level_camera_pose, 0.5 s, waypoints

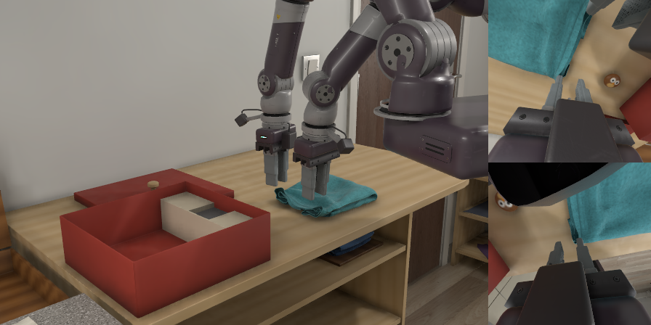R 143 386 1097, -3 99 11, 76 -5 65, 28. L 68 387 1192, 1 100 0, -62 0 -79, 28. Base. Camera 456, -1 28 96, 100 2 0
R536597524497599511576495565028 L517597548501600500438500421028 B500500500

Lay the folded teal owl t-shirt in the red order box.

R536593525 L517593548501600499438500421028
